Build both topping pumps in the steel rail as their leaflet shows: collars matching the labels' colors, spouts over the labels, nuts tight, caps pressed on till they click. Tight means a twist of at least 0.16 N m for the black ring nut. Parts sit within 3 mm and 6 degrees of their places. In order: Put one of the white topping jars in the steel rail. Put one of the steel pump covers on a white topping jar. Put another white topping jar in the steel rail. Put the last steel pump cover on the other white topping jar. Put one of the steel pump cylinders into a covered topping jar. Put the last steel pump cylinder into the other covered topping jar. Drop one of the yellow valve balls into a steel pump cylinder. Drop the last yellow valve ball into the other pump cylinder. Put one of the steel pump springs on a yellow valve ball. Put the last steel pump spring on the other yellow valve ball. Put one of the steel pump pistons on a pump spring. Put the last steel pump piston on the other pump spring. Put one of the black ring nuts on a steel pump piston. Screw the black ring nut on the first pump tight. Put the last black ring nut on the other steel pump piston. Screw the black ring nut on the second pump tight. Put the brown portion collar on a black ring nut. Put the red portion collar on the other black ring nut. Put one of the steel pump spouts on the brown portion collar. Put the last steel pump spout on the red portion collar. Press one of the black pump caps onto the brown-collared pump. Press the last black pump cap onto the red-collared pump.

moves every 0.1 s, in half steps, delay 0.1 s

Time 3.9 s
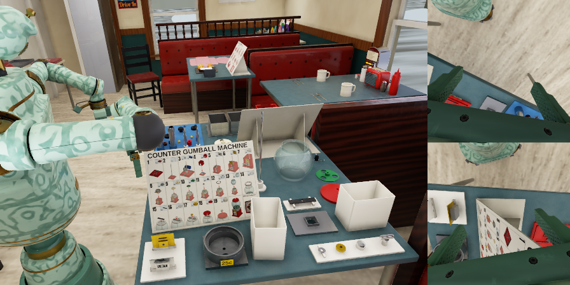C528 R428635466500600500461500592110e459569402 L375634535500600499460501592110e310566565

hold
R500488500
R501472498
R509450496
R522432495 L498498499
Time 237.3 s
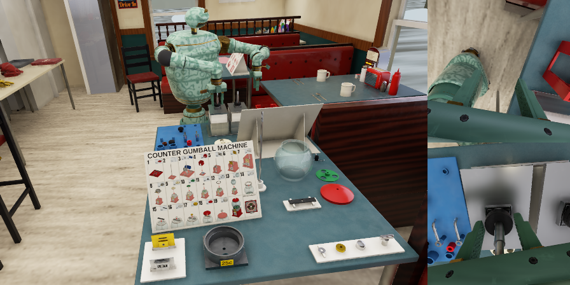C528 R500652666500600500592500538048e432575652 L567651735500600500512500401056e589601804

R499498502500420500460
R500498500500454500460
R500498500500484500490
R500498500500498500490
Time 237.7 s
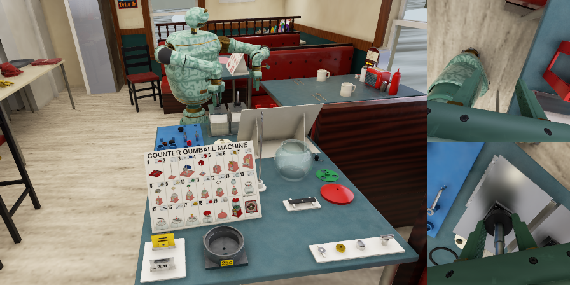C528 R499652666500600500558500581040e433573653 L567651735500600500512500401056e589601804

R500498500500500500490
hold
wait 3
R500498500500536500500
R500498500500572500500
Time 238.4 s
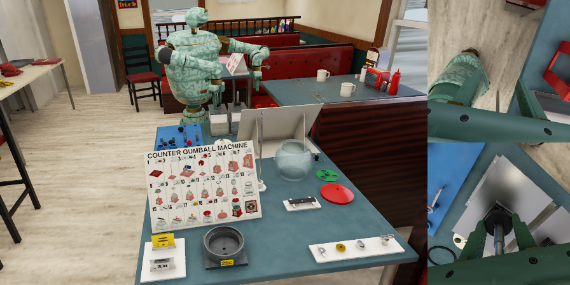C528 R499652666500600500557500582040e433573653 L567651735500600500512500401056e589601804

R499498502500600500500e493520496
R499498502500612500500
R499498502500620500500
R499498502501622498500
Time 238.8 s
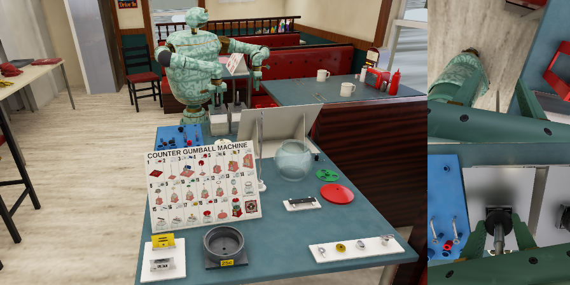C528 R500652666500600500598500522040e432576652 L567651735500600500512500401056e589601804

R499498502501622498500
R497498501500622500500
R497498501500624500500
R500498500500622500500
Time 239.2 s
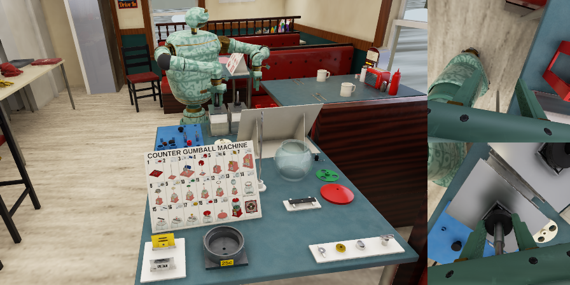C528 R499652666500600500579500438040e431580652 L567651735500600500512500401056e589601804

R499498502500622500500
R499498502500622500500
R499498502501622498500
R499498502501622498500
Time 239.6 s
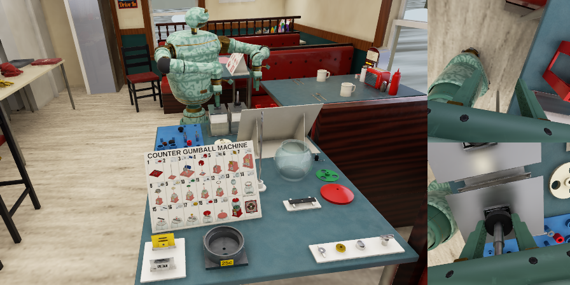C528 R499653666500600500502500400040e430585651 L567651735500600500512500401056e589601804

R499498502500622500500e494534501
R499498502502622501500
R499498502503622499500
R499498502500622500500
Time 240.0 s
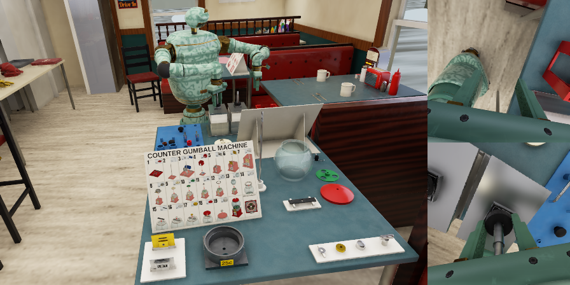C528 R499653666500600500424500435040e429591652 L567651735500600500512500401056e589600804

R501498503500622500500
R501498503500622500500
R501496503501622498500
R499496502501618498500
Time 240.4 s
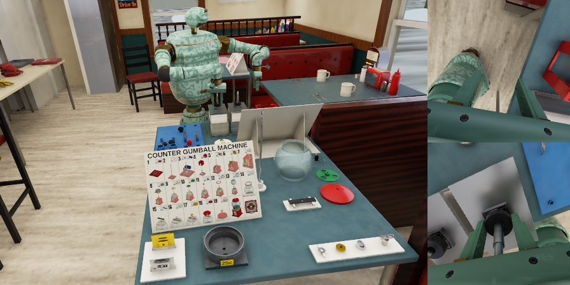C528 R499653666500600499402500518040e429597652 L567651735500600500512500401056e589600804

R500498500503602499500
R500498500502578501510
R502498501500546500508
hold
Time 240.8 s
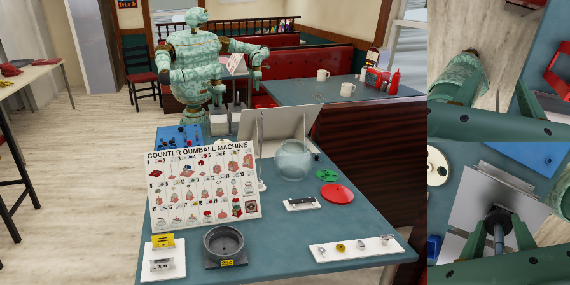C528 R499653666500600500431500572040e429603653 L567651735500600500512500401056e589600804

hold
R499496502500500500500
R499498502
R499500502500494500500
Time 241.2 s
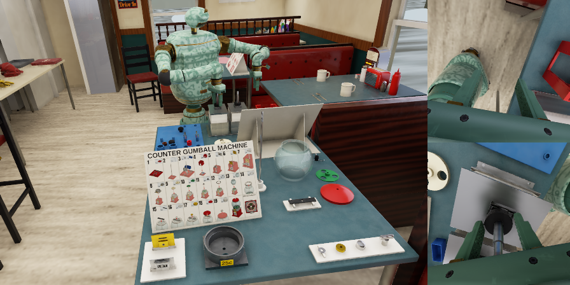C528 R499652666500600500436500577048e429603654 L567651735500600500512500401056e589600804

R499500502500464500500
R499500502500432500500
R500498500500404500500
R498500499500388500500
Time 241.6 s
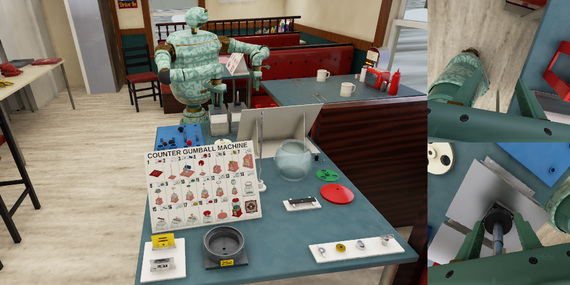C528 R499653666500600500415500552048e429601653 L567651735500600500512500401056e589600804

R498498499498380499500
R499498502498378499500
R499498502500376500500
R499498502500378500500
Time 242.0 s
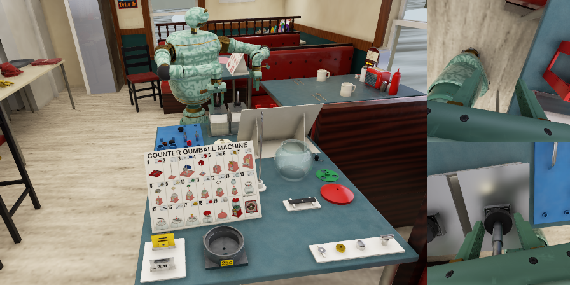C528 R499652666500600500405500469048e429595652 L567651735500600500512500401056e589600804

R500498500498378499500
R498500499498380499500
R498500499500376500500
R499498502500378500500
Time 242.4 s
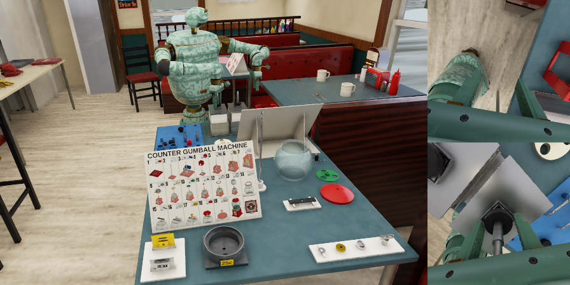C528 R499653666500600500454500411048e429588651 L567651735500600500512500401056e589600804

R499498502500376500500
R499498502500376500500
R500498500500378500500
R500498500498378499500
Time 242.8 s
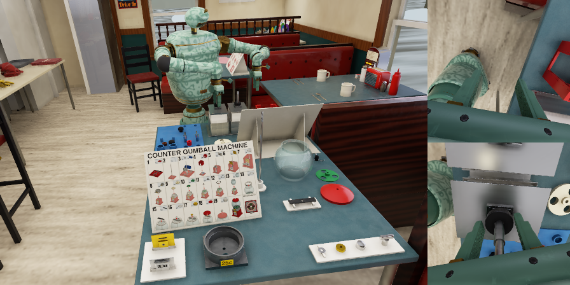C528 R499653666500600500539500408048e430583651 L567651735500600500512500401056e589600804

R500500500498378499500
R499500502500378500500
R499498502499378502500
R500498500499376502500
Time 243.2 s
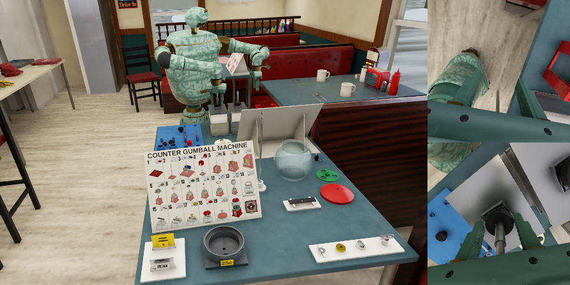C528 R499653666500600500599500483048e431578652 L567651735500600500512500401056e589600804

R500498500500378500500
R499500502500382500500
R497498501500398500500
R497498501500420500460
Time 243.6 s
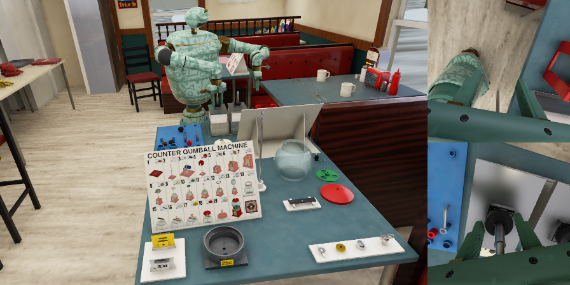C528 R499653666500600500577500564048e432574653 L567651735500600500512500401056e589600804

R500498500500454500460
R500500500500482500460
R500500500500498500490
R500500500500500500490
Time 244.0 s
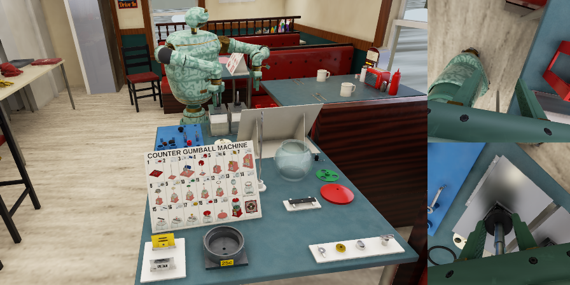C528 R499652666500600500556500583041e433573653 L567651735500600500512500401056e589600804

R500500500500500500490
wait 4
R500500500500532500500
R500500500500566500500
R499500502500592500500e493520496
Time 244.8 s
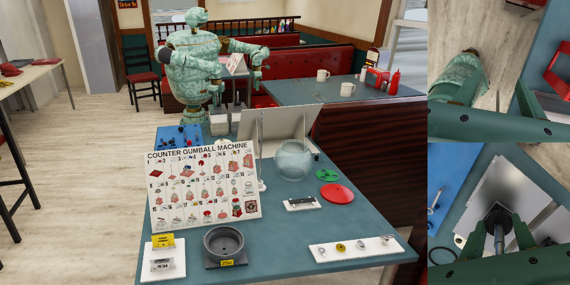C528 R499652666500600500562500578041e433573653 L567651735500600500512500401056e589600804

R499500502500606500500
R498500499500612500500
R498500499500614500500
R498500499500614500500
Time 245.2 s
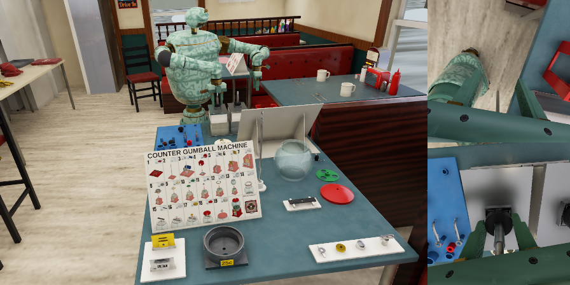C528 R499652666500600500598500517041e432577652 L567651735500600500512500401056e589601804

R498500499501614498500
R497500501501612498500
R497500501500612500500
R499500502502614501500
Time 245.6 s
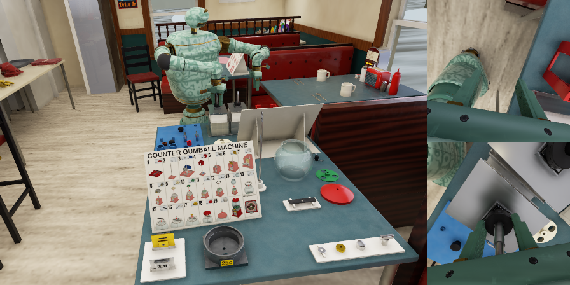C528 R499652666500600500586499448041e431581652 L567651735500600500512500401056e589600804

R499500502502614501500
R499500502501612498500
R499500502501614498500
R499500502501614498500
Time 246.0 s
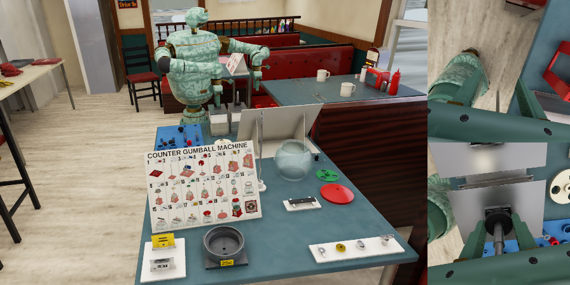C528 R499653666500600500521500402041e430585651 L567651735500600500512500401056e589600804

R499500502502610501500
R499500502502596501500
R499500502500576500500
R499500502501558498500
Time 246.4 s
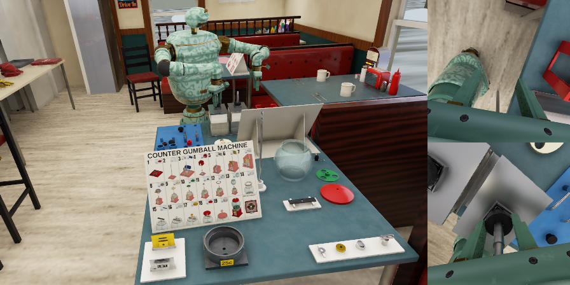C528 R499653666500600500438500421041e429589652 L567651735500600500512500401056e589600804

R501500503501546498500
R501500503500538500500
R501500503500538500500
R499500502501538498500
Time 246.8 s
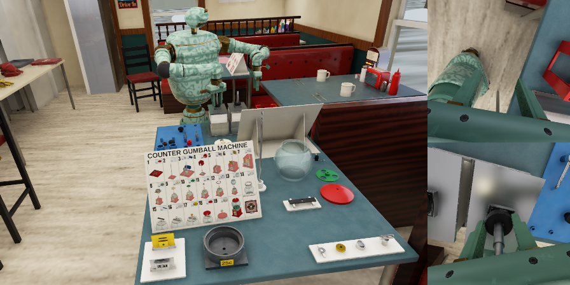C528 R499653666500600499414500449041e429592652 L567651735500600500512500401056e589600804

R499498502501538498500
R499498502500538500500
R501498503500538500500
R501498503501536498500e499518502
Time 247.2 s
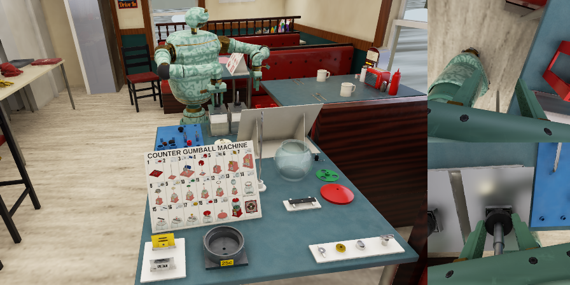C528 R499653666500600499403500475041e429594652 L567651735500600500512500401056e589601804

R501498503501538498500
R501498503501538498500
R501498503500536500500
R501498503500528500500
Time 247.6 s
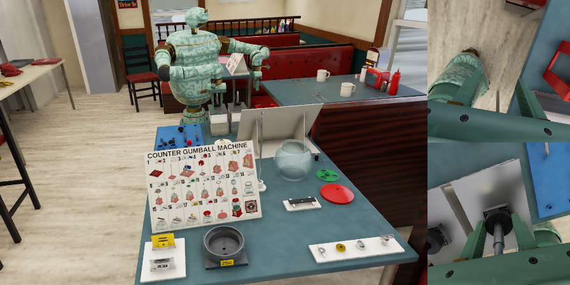C528 R499653666500600500400500501041e429596652 L567651735500600500512500401056e589601804

R499498502500498500500
hold
hold
hold
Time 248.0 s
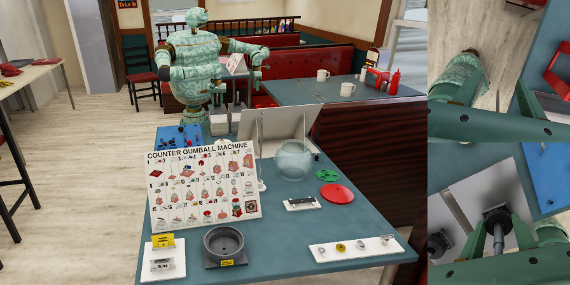C528 R499653666500600499400500507041e429597652 L567651735500600500512500401056e589601804

hold
R500498500500500500513
hold
hold
R499484502
